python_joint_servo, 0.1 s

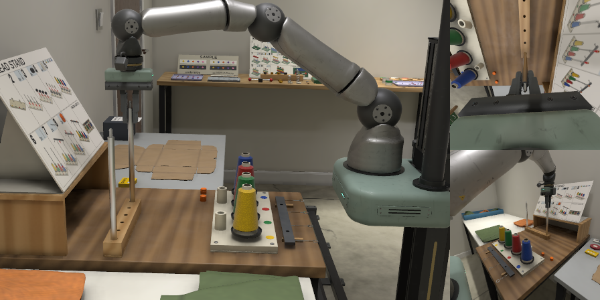R joints 6 50 39 54 -29 84 -69, 686 128 1054, -1 0 -100, 100 7 -1, 13. Torso joints 517. Camera 442 1478 1353, 1 -96 -27, -100 -1 2
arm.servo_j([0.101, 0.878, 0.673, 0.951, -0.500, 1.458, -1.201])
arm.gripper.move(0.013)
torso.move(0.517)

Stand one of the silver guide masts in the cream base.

arm.servo_j([0.109, 0.838, 0.680, 0.950, -0.485, 1.495, -1.206])
arm.gripper.move(0.007)
